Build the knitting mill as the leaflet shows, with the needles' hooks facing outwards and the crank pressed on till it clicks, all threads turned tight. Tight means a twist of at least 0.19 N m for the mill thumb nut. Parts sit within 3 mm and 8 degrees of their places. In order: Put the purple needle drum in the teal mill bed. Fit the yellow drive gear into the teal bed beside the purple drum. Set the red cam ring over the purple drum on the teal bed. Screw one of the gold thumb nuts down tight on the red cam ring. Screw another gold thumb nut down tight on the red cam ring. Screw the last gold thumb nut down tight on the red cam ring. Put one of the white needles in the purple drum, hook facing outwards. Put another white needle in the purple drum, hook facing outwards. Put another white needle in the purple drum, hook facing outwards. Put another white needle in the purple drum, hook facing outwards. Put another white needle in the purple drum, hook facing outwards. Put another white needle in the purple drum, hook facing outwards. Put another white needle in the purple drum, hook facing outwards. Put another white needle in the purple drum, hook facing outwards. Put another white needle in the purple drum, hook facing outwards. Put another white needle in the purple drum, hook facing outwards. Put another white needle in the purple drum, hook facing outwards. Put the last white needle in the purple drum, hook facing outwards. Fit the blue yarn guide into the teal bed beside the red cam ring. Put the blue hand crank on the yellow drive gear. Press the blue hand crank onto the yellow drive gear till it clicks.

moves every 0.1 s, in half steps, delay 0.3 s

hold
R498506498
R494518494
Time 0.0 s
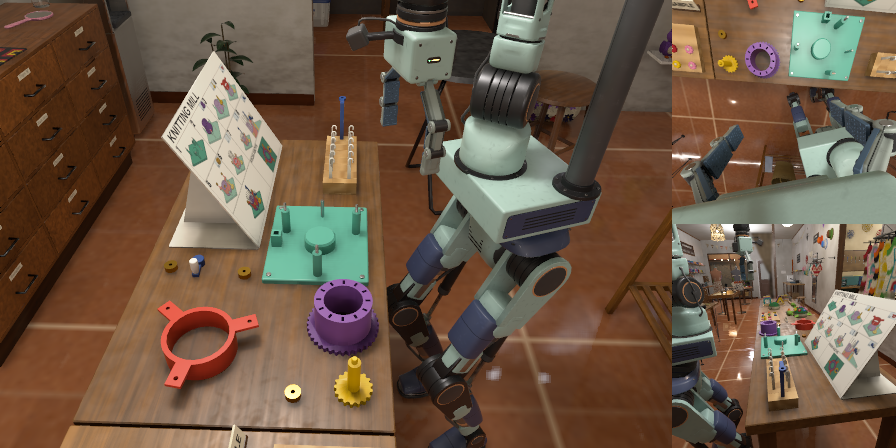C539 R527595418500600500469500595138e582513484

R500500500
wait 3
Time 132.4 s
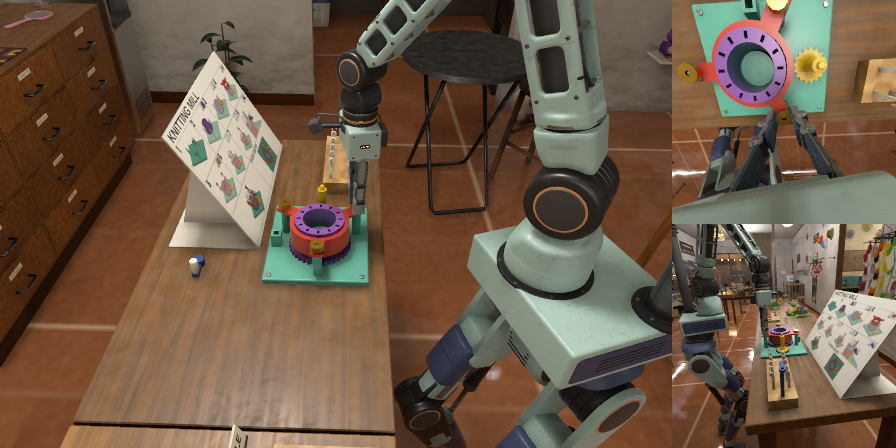C539 R509650458500600500492500600024e556518418

R502500500500616500500
R502500500500616500500
R502500500500616498500
R502500500500616498500
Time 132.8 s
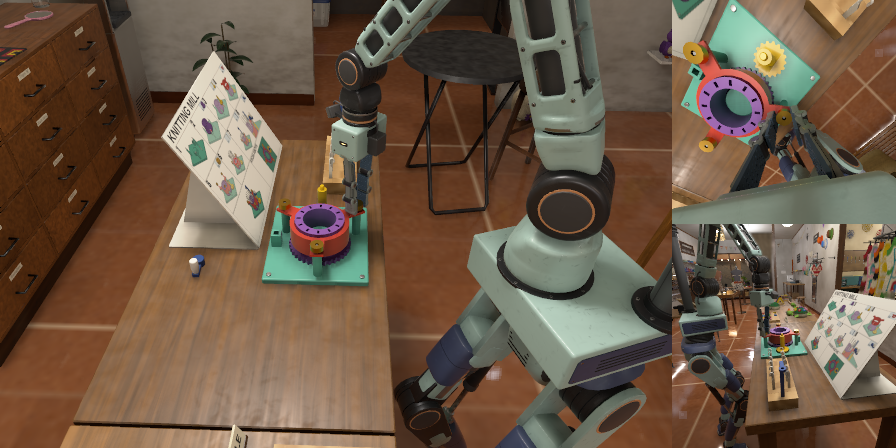C539 R509650458500600500570500572024e554519415

R502500500502616500500
R502500500502614500500
R502500500500614500500e489502489
R502500500500612500500
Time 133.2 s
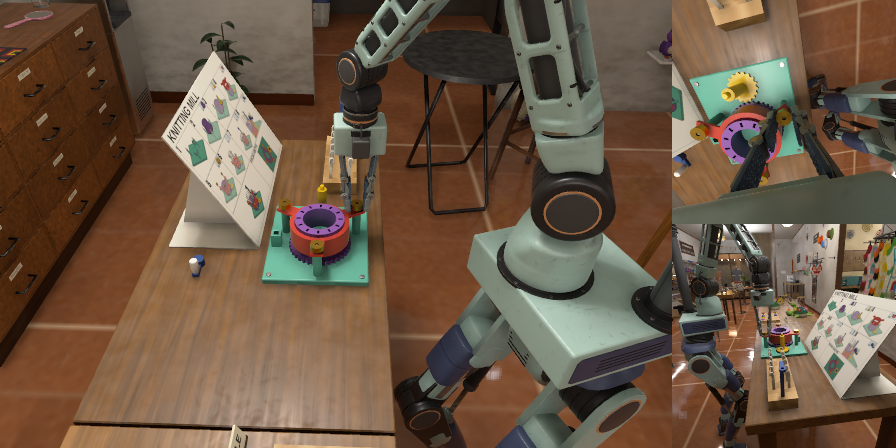C539 R510651457500600499600500493024e551519412

R502500500500604500500
R502500500500590498500
R502500500500570498500
R502498500502548500500
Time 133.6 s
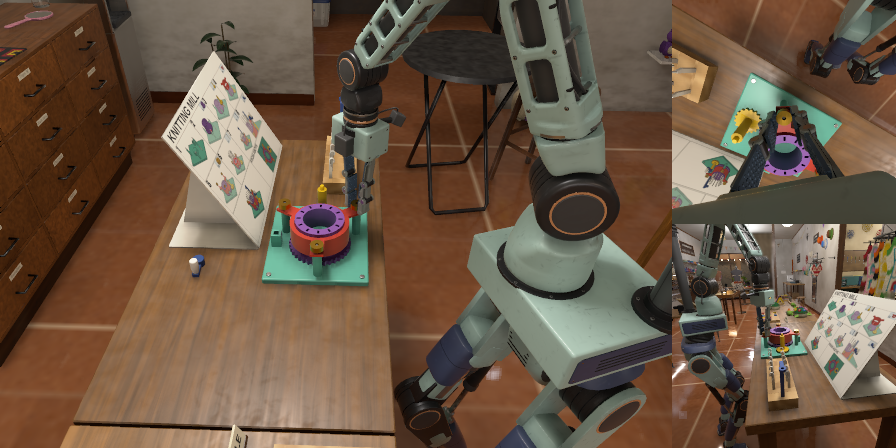C539 R510651457500600500560500420024e548520409

R502498500500526500500
hold
hold
R502498500500482498510
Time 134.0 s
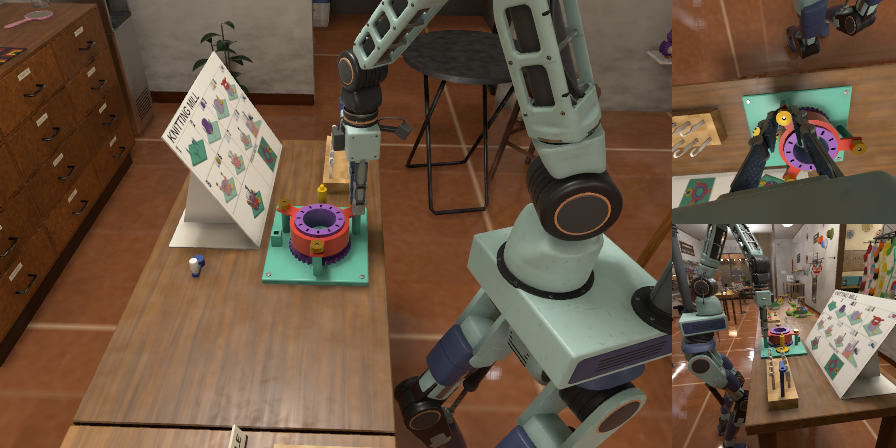C539 R510651457500600500511500401024e546520406

R502498500500462498507
R502498500500438500500
R498500500500418500500
R498502500500400500500
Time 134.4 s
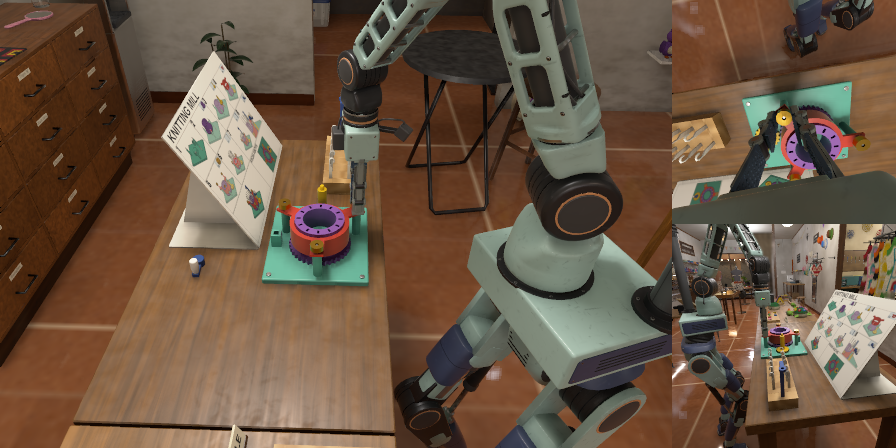C539 R510651457500600500511500401025e546520406

R498500500498390500500
R500500500498386500500
R500500502500384500500
R500500500500384500500
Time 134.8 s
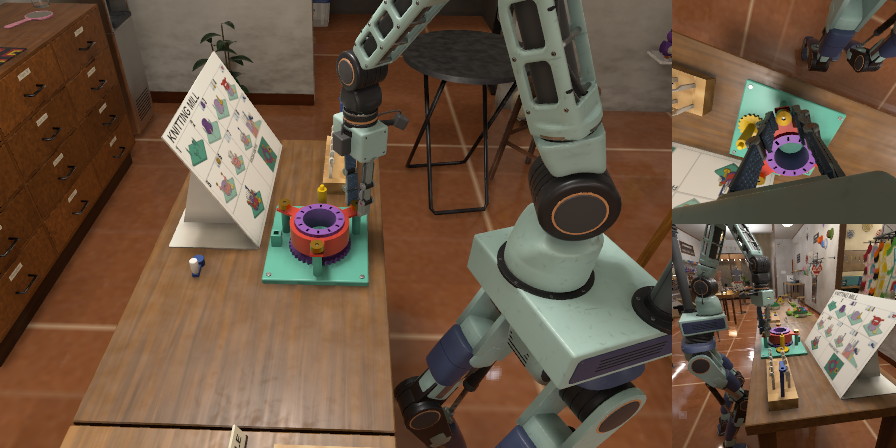C539 R510651457501600500564500423031e548520408

R500500500498386500500
R500500500498386500500
R500500500500386500500
R500500498500384500500
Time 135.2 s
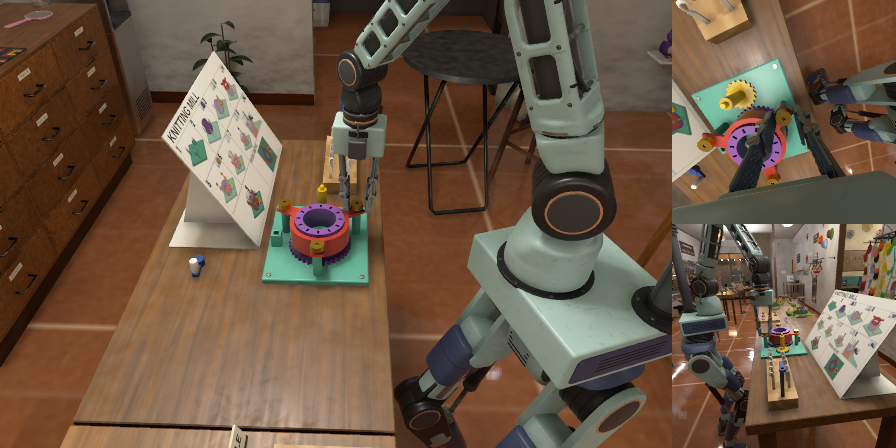C539 R510651457501600500600499498031e551519412

R500500500498386500500
R500500500498384500500
R500500500500386500500
R500500500500384500500
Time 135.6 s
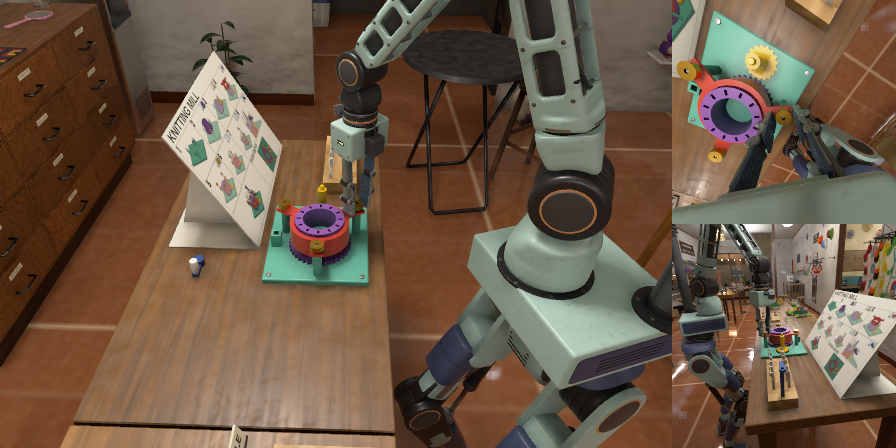C539 R510651457501600500567500574031e554519415

R500500500500384500500
R500500500498386500500
R500500500498384500500
R500500500500384502500
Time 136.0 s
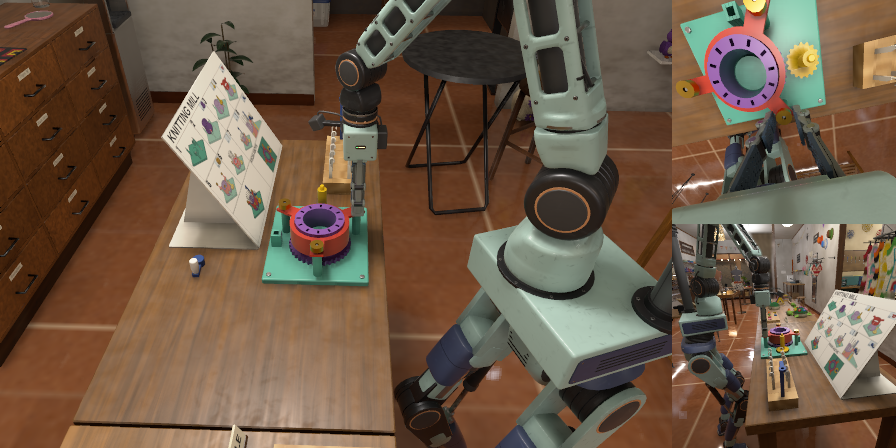C539 R510651457501600500487500599031e556519418

R500500500500384502500
R500500500500386500500
R500500500500388500500
R500500500500394500500
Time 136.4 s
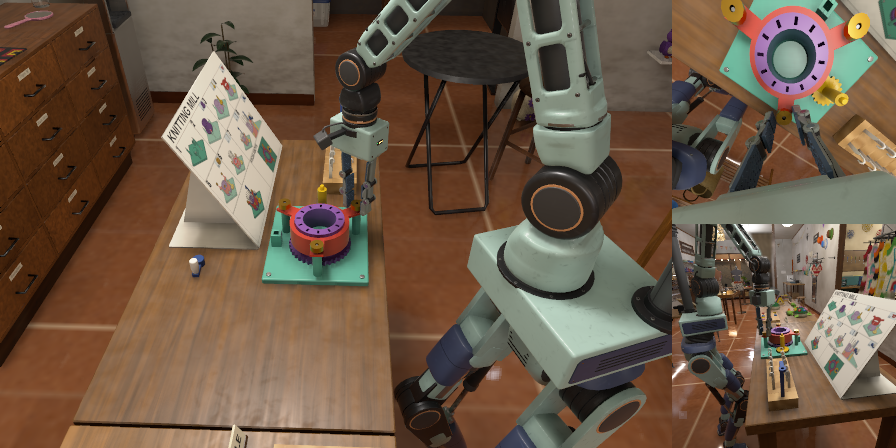C539 R510651458501600500416501555031e558518420

R500500500500408500500
R500500500498430500500
R500500500498454500468
R500500500500492500500
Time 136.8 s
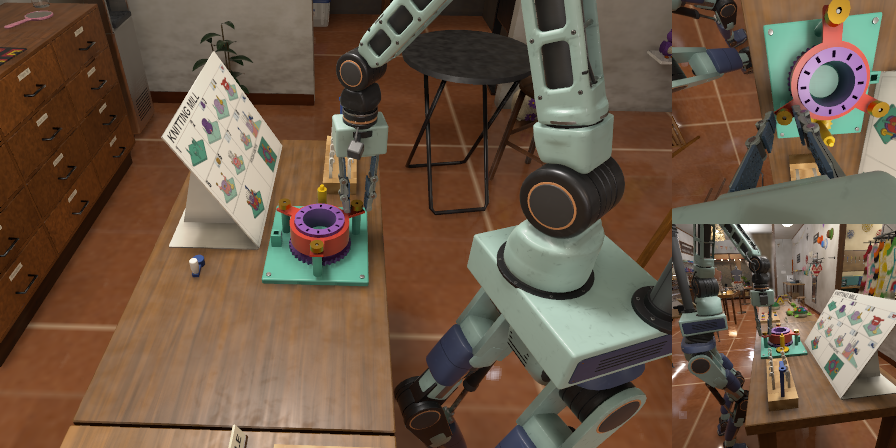C539 R510651458501600500403501476031e560519423

R500500500500528500500
R500500500500560500500
R500500500500582500500
R500500500502598500500
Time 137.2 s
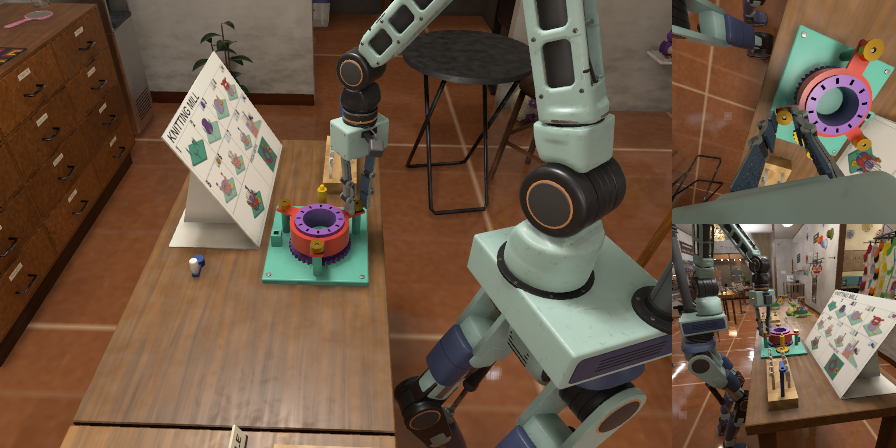C539 R510651458501600500416501445024e561519424

R500500500502610500500
R502500500500612500500
R502500500500616498500
R502500500500616498500
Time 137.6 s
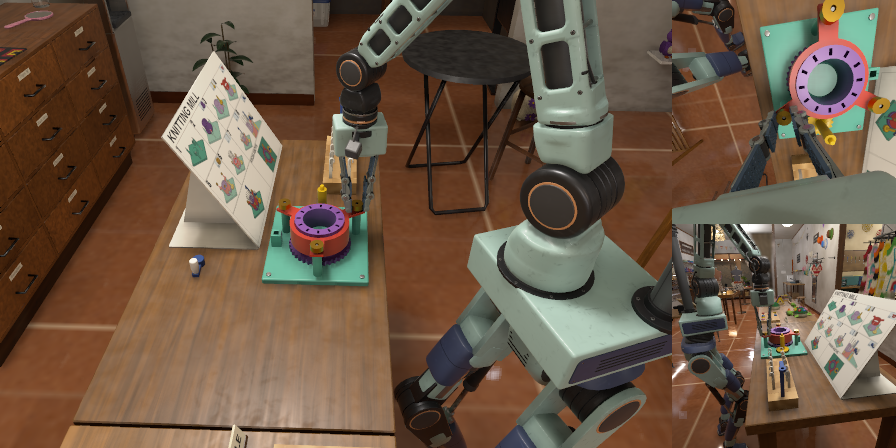C539 R510651458501600500400501499023e559519422

R502500500500614498500
R502500500500614498500
R502500500500614498500e494502492
R502500500500614498500
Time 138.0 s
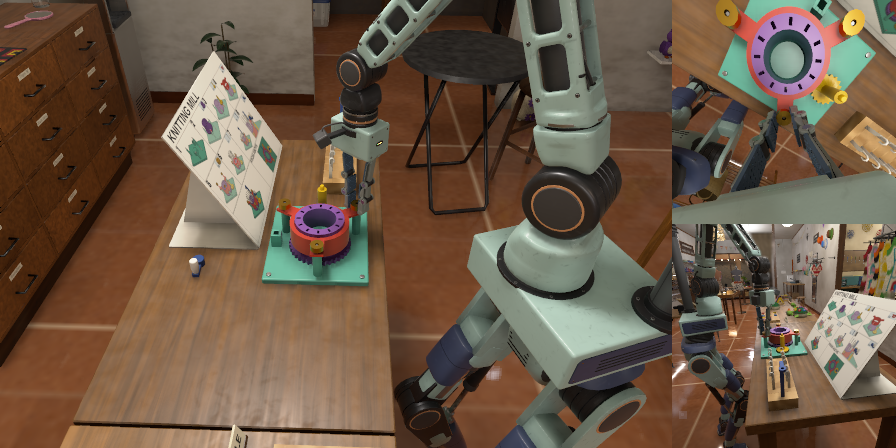C539 R509651457500600500434500575023e557518419

R502500500500616498500
R502500500500616498500
R502500500500614498500
R502500500500614498500
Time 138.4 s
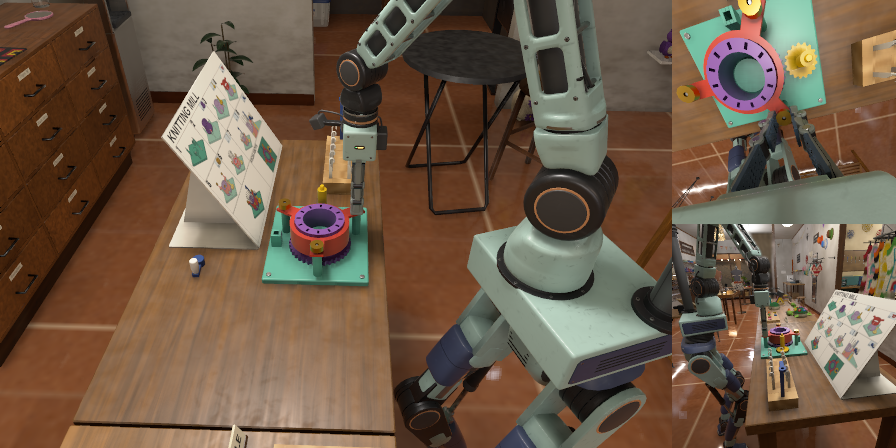C539 R509651458500600500513500599023e556519417

R502500500500616498500
R502500500500614498500
R502500500500614500500
R502500500500614500500
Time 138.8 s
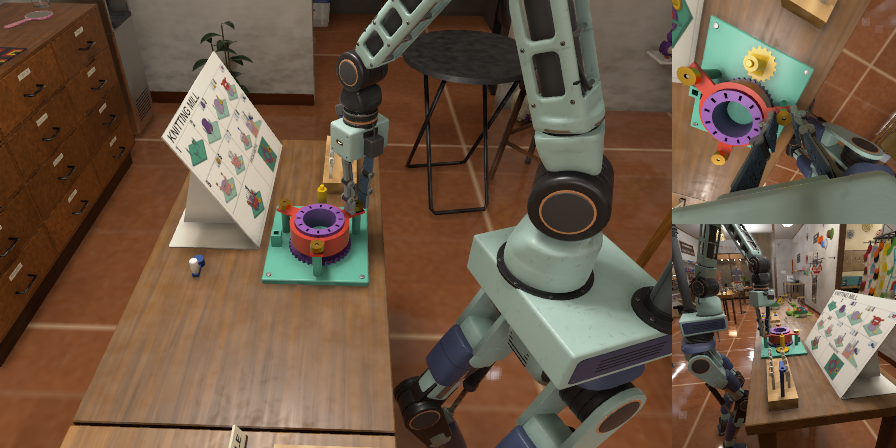C539 R509651458500600500584500554023e553519414

R502500500500616500500
R502500500500614500500
R502500500500614500500
R502500500500604500500e489502489
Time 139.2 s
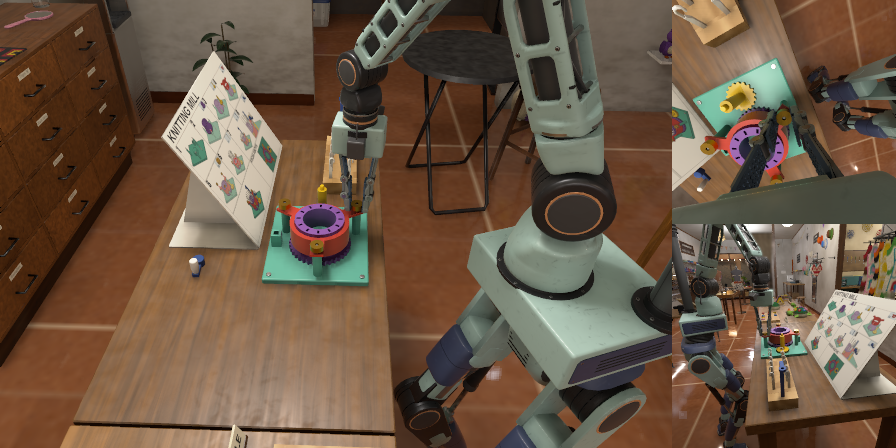C539 R510651457500600500596500472023e550519411

R502500500500592500500
R502500500500570500500
R502500500502548500500
R502500500500524500500
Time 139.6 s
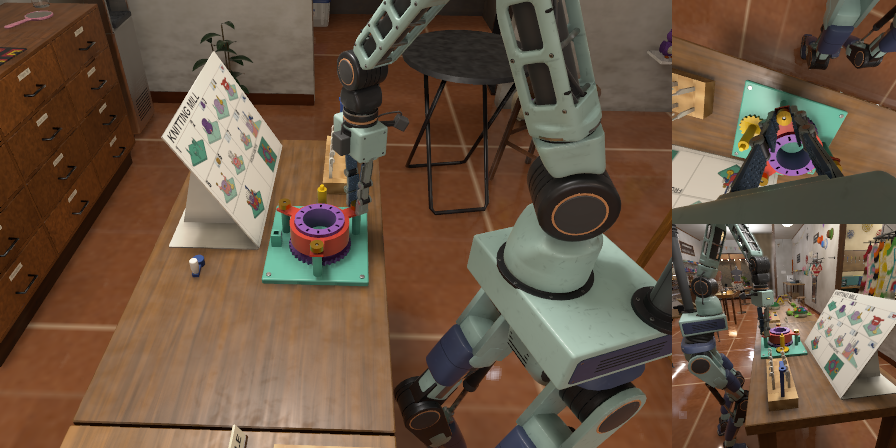C539 R510651457500600500544500410023e547520408

R502500500500508500500
hold
hold
R502500500500482498510
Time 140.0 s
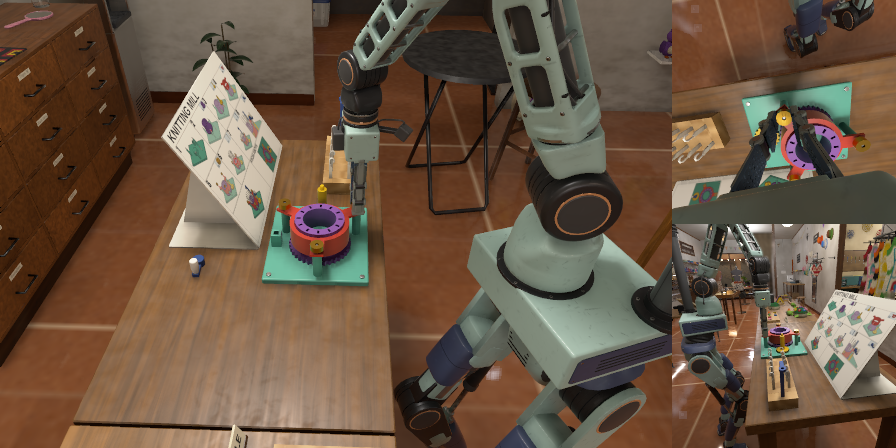C539 R510651457500600499508499400023e546521406

R502500500500462498509
R502500500500438500500
R498500500500418500500
R498500500500402500500
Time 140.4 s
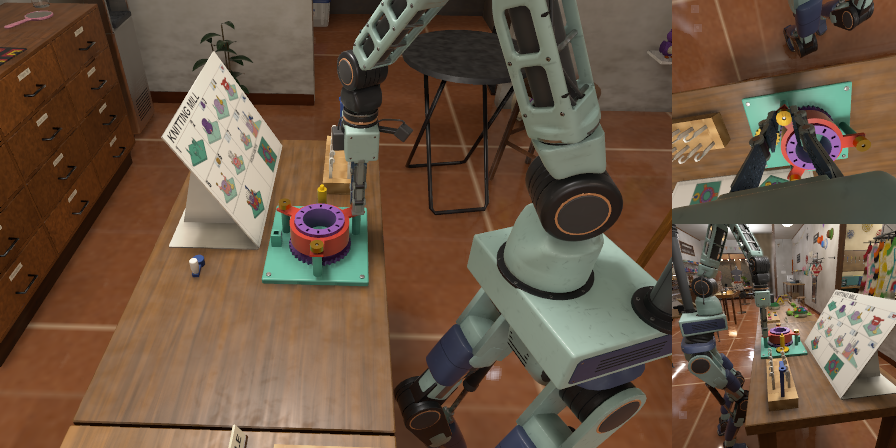C539 R510651457500600500511500401023e546521406

R498500502500390500500
R500500500498386500500
R500500500498386500500
R500500500498384500500
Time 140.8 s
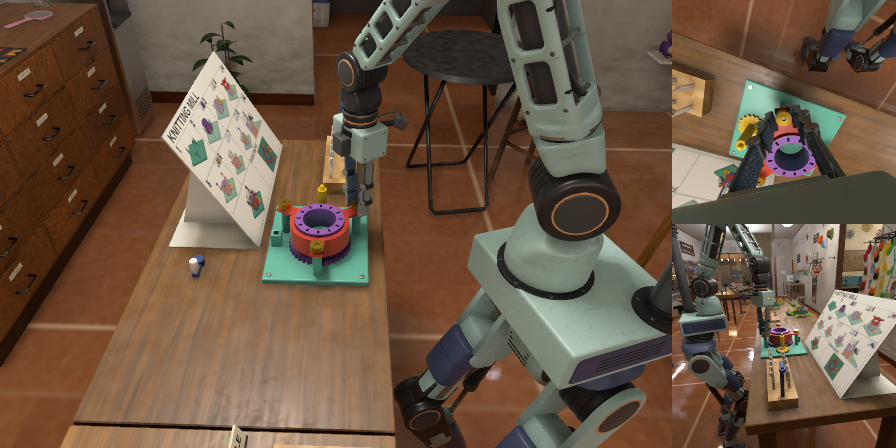C539 R510651457501600500564499423032e548520409

R500500500500386500500
R500500500500384500500
R500500500498386500500
R500500500498386500500
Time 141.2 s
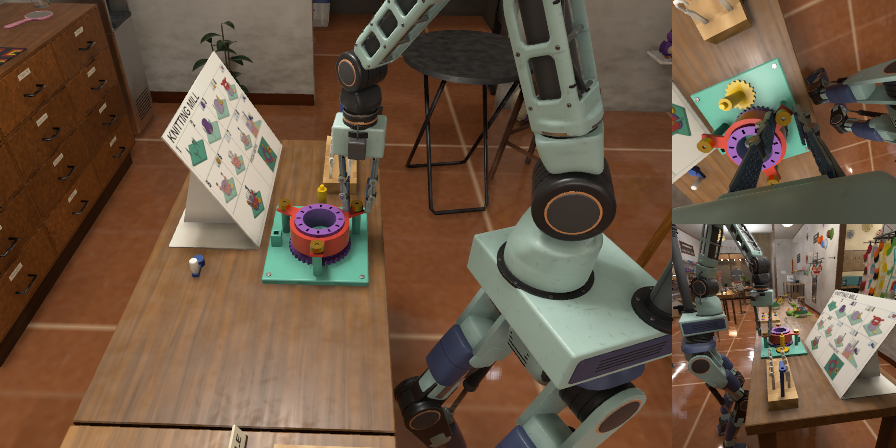C539 R510651457501600500600499497032e551519412

R500500500498384500500
R500500500500386500500
R500500500500384500500
R500500500500386500500
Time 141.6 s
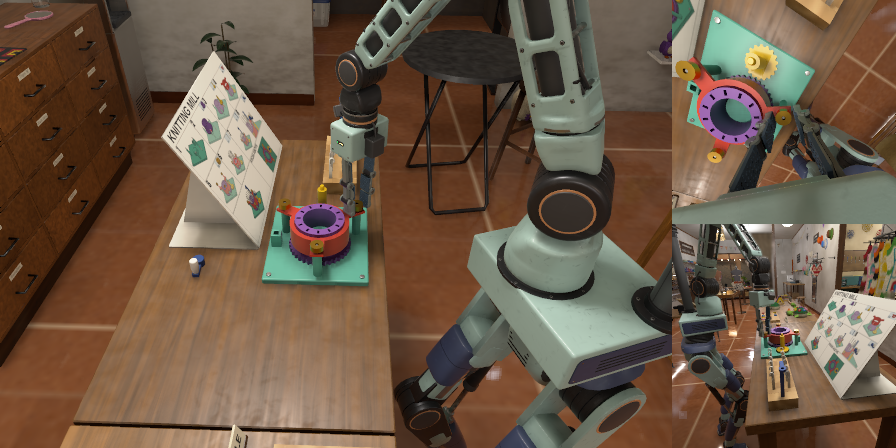C539 R510651458501600500567500575032e554519415

R500500500498386500500
R500500500498386500500
R500500500500386500500
R500500498500384502500
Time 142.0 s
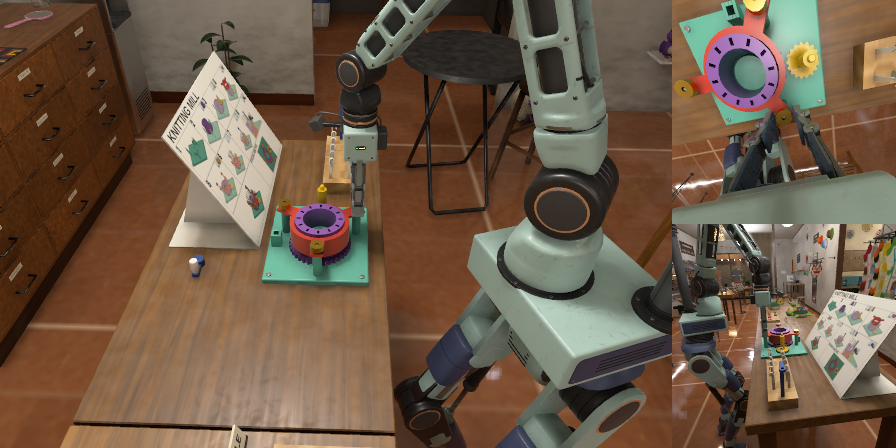C539 R510651458501600500487500599032e556519418

R500500500498384502500
R500500500500386500500
R500500500500388500500
R500500498500396500500
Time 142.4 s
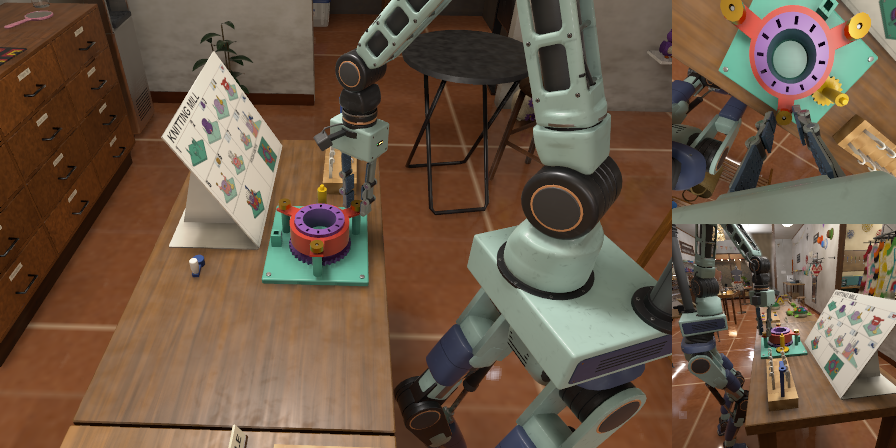C539 R510651457501600500416501555032e558519421

R500500502500410500500
R500500500500430500500
R500500500498456500468
R500500500498492500500
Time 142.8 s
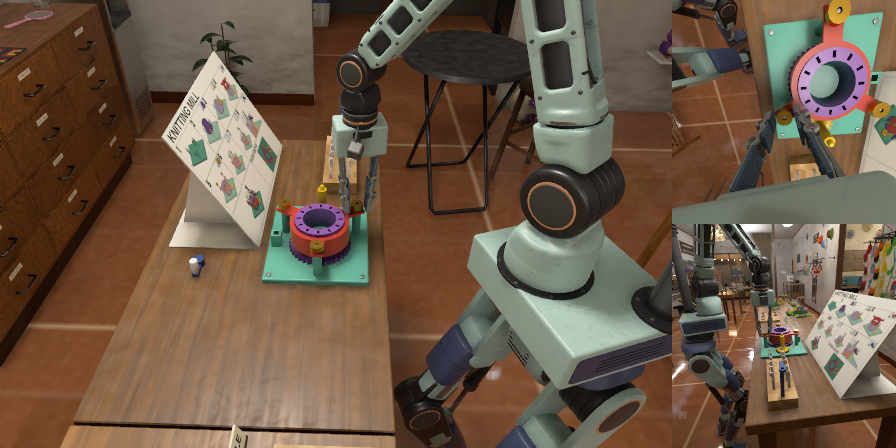C539 R510651458501600500403501476032e560519423

R500500500500526500500
R500500500502558500500
R500500500502580500500
R500500500500596500500
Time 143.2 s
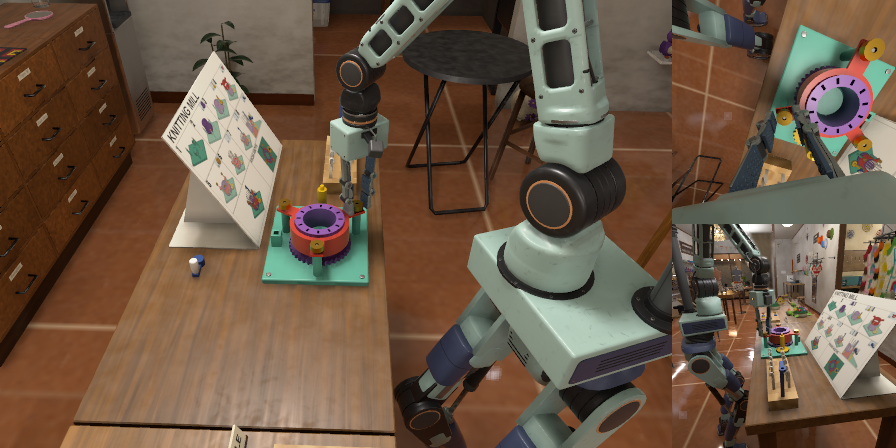C539 R510651458501600500416501445026e561519425

R500500500500608500500
R502500500500612500500
R502500500500614498500
R502500500500614498500
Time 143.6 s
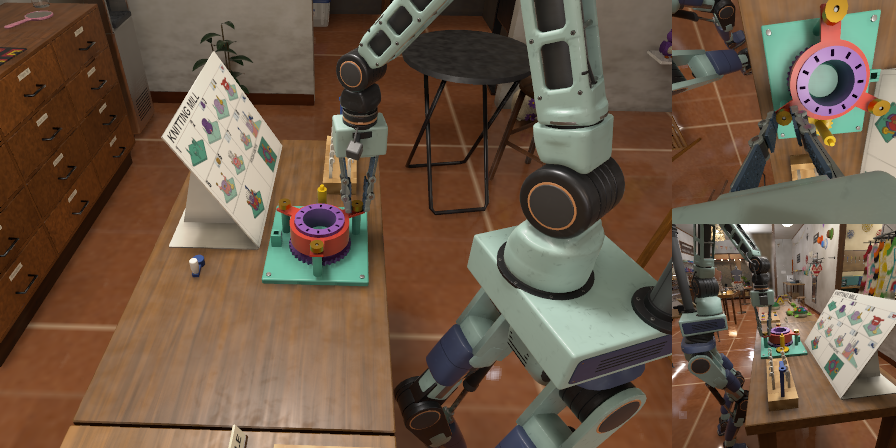C539 R510651458500600500400500497024e560519422

R502500500500612498500
R502500500500610498500
R502500500500612498500
R502500500500614498500
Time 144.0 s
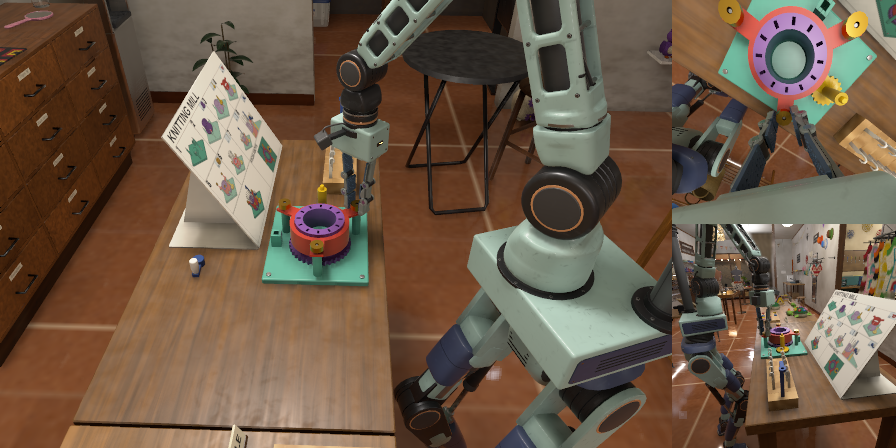C539 R510651458500600500432500573024e557519420

R502500500500614498500e492502494
R502500500500612498500
R502500500500612498500
R502500500500612498500
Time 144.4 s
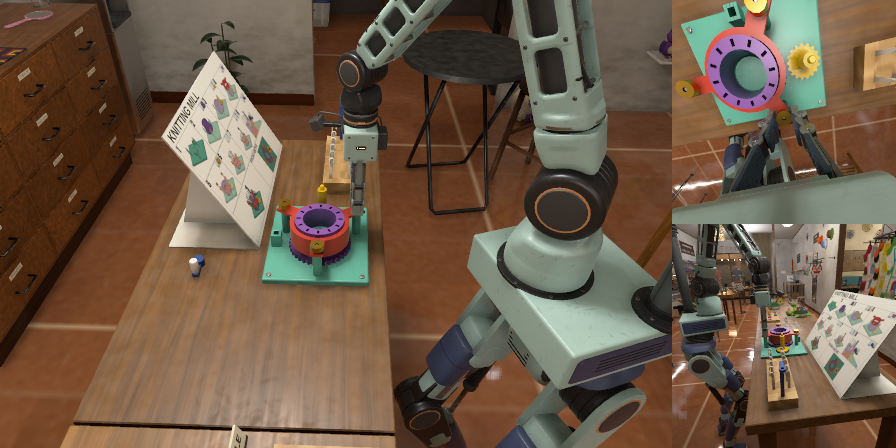C539 R509651457500600500508500600024e555519417

R502500500500612500500
R502500500500612500500
R502500500500612498500
R502500500500602498500
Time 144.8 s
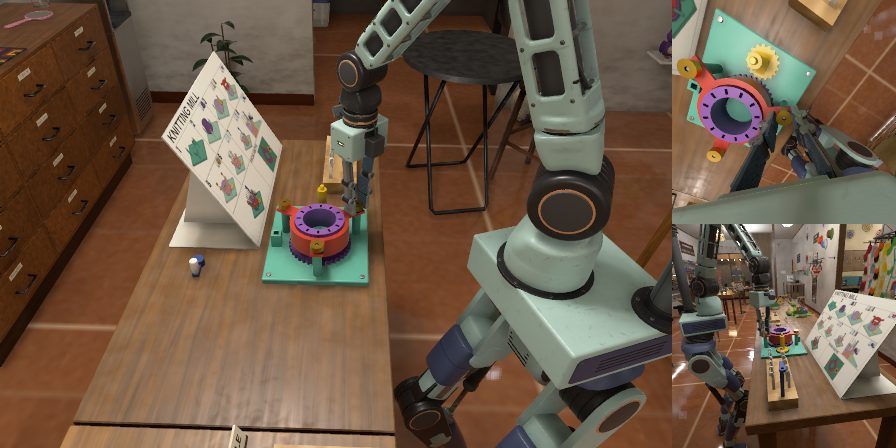C539 R509651458500600500580500560024e553519415

R502500500500590500500
R502500500500568500500
R502500500500548498500
R502500500500524498500
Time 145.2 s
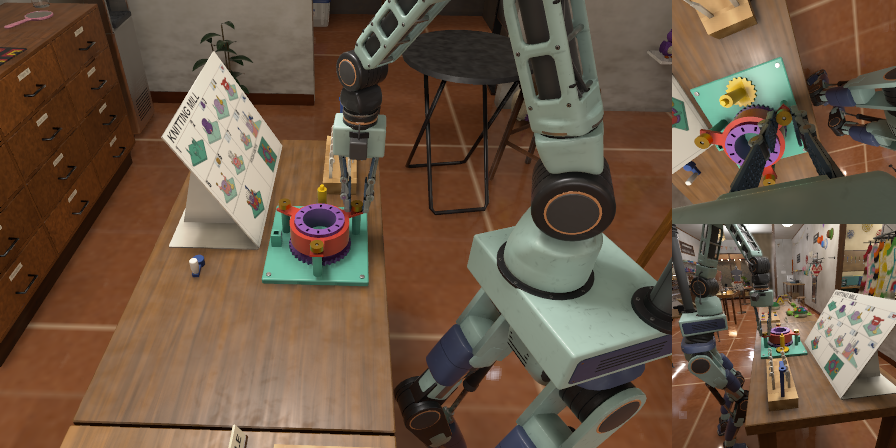C539 R510651457500600499599500484024e551519412

hold
hold
R502500500500512498500
R502500500500524498500
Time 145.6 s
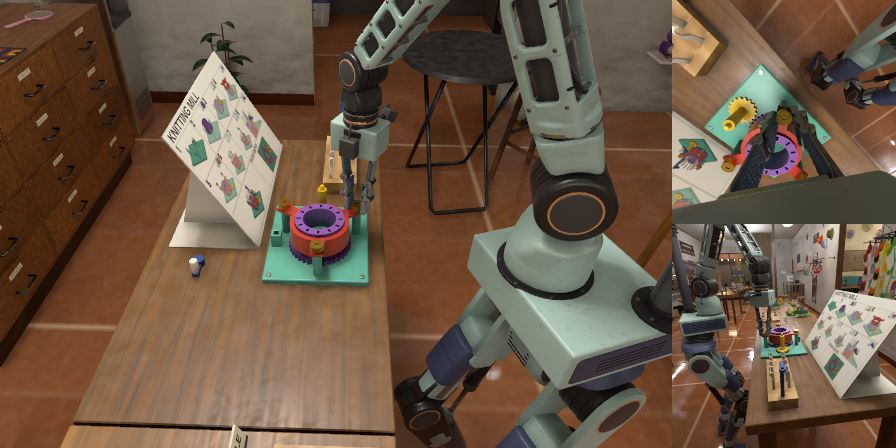C539 R510651457500600499586500449024e549520410

R502500500500528500500
R502500500500526500500
R502500500500518498500
hold
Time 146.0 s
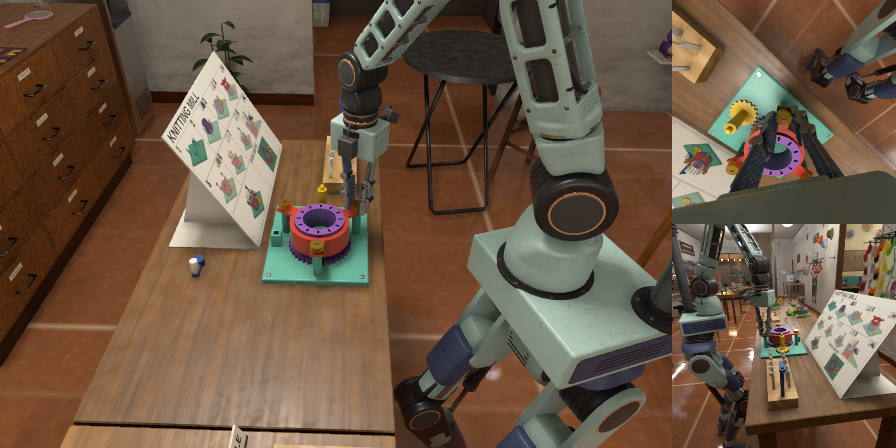C539 R510651457500600500582500442024e549520410

hold
R502500500500512500500
R502500500500522500500
R500500500500524500500
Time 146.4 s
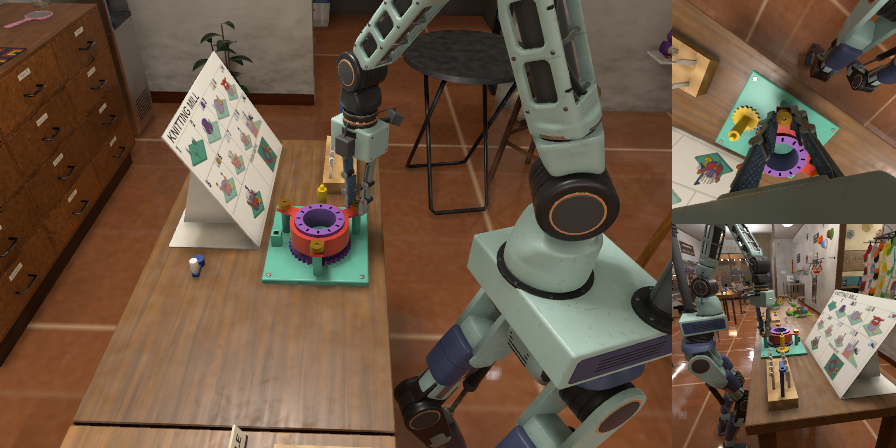C539 R510651457500600500574499432024e548520409

R500500500500524500500
R500498500500516500500
hold
hold
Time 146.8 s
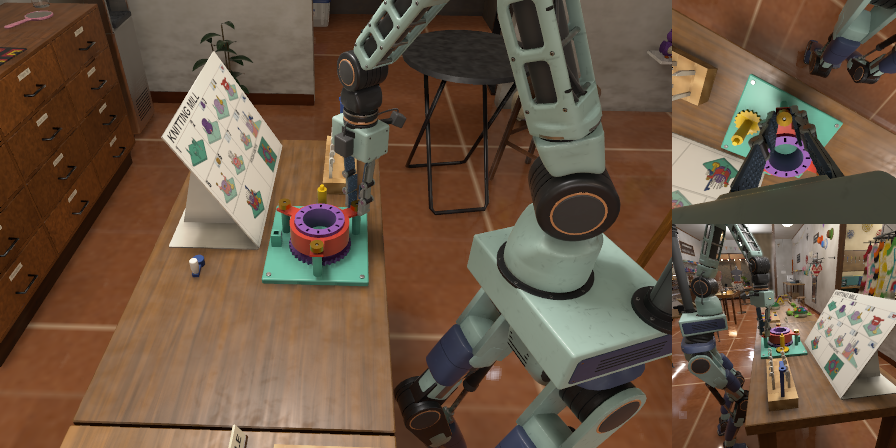C539 R510651458500600500565499424024e548520409

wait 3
R500496500
hold
hold
R500496500500516500500
R500496500500530500500
R498496500502536500500
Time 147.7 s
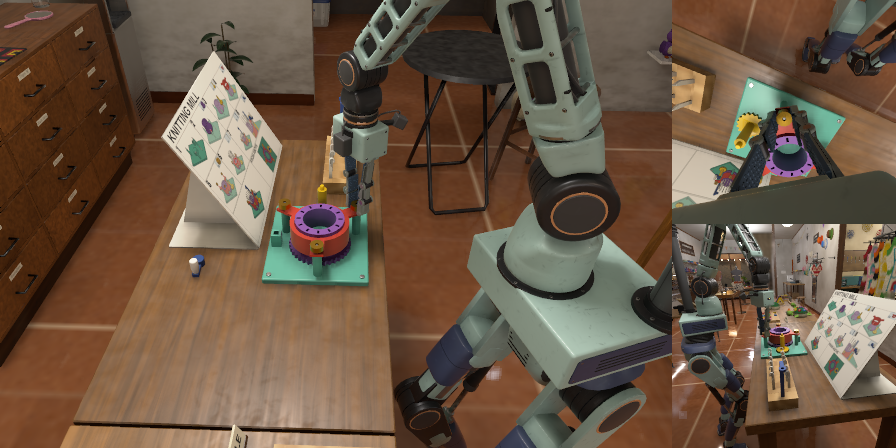C539 R510651457500600499560499420024e548520408

R498496500502536500500
R498496500500522500500
hold
hold
